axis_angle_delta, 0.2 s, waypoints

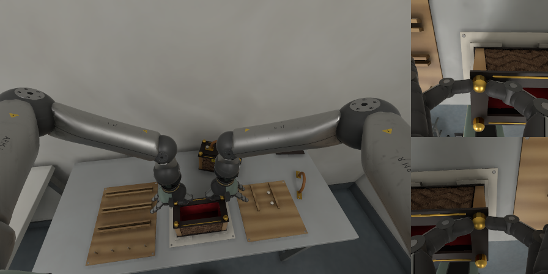R 446 -27 125, 0 0 -100, 25 -97 0, 12, tips 0 -16 128, 23 91 139, 0 14 130, -23 91 139. L 408 145 123, 0 0 -100, 15 -99 -1, 12, tips 0 16 128, 23 -87 141, 0 -14 130, -23 -86 142. Base. Camera 135 8 826, 66 6 -75, 9 -100 0

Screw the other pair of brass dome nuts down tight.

right position: 0.0 0.1 -0.1; rotation: 0.00 0.00 -1.00 27.2; gripper: 0.0; thumb: 0.0 0.7 -0.4; index: 0.0 -0.6 0.4; middle: 0.0 -1.6 -0.9; ring: 0.0 -0.1 0.1
left position: 0.0 -0.1 0.0; rotation: -0.01 -0.01 -1.00 26.6; gripper: 0.0; thumb: 0.0 -0.8 -0.4; index: 0.0 -0.3 -0.2; middle: 0.0 1.6 -0.9; ring: 0.0 -0.3 -0.2
base: 0.0 0.0 0.0
